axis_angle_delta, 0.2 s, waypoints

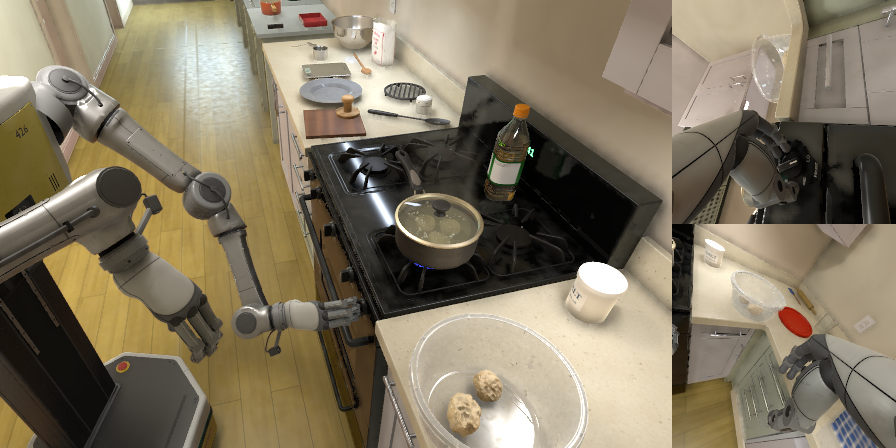R 535 -264 1149, 0 0 -100, 90 -45 0, 55, tips 13 15 134, 25 87 135, 7 86 135, -11 88 131. L 763 21 881, 80 57 -22, -57 57 -60, 45, tips 14 -20 134, 25 -81 135, 6 -81 135, -12 -82 131. Base. Camera 792 -656 1701, -7 77 -63, 100 9 0

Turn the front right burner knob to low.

right rotation: -0.79 -0.61 0.03 0.1; gripper: 5.5; thumb: 0.0 -0.1 0.0; index: 0.0 0.0 0.0; middle: 0.0 0.0 0.0; ring: 0.0 0.0 0.1
left position: -2.5 -0.8 -0.1; gripper: 4.5; thumb: 0.0 0.0 0.0; index: 0.0 0.0 0.1; middle: 0.0 0.0 0.0; ring: 0.0 0.0 0.0
base: 0.0 0.0 0.0
